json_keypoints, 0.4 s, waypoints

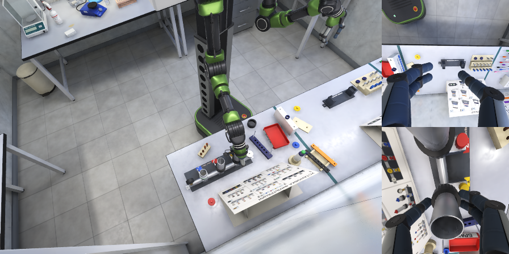R 515 -453 116, -1 1 -100, -93 36 1, 51, tips 0 -35 145, 12 33 146, -12 34 147. L 448 324 386, 20 5 -98, 34 93 12, 48, tips 0 33 145, 12 -32 147, -12 -32 146. Base. Camera 717 -824 1218, -42 25 -87, 66 74 -10
{"right": {"points": [516.8, -453.8, 236.3, 548.6, -465.9, 115.8, 482.4, -440.2, 116.7], "thumb": [0.0, -34.6, 145.3], "index": [11.5, 33.4, 146.3], "middle": [-11.5, 33.8, 147.0]}, "left": {"points": [424.9, 317.0, 503.5, 460.1, 355.4, 390.1, 436.5, 291.7, 381.9], "thumb": [0.0, 33.4, 145.4], "index": [11.5, -32.0, 146.7], "middle": [-11.5, -32.2, 146.1]}, "base": [0.0, 0.0, 0.000]}

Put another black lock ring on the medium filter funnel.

{"right": {"points": [516.7, -453.5, 236.4, 556.1, -454.7, 115.8, 473.8, -451.4, 117.1], "thumb": [0.0, -40.3, 145.2], "index": [11.5, 39.0, 146.2], "middle": [-11.5, 39.6, 146.8]}, "left": {"points": [425.2, 316.2, 503.7, 460.4, 354.7, 390.3, 436.4, 291.1, 382.0], "thumb": [0.0, 33.6, 145.4], "index": [11.5, -32.4, 146.8], "middle": [-11.5, -32.9, 146.2]}}
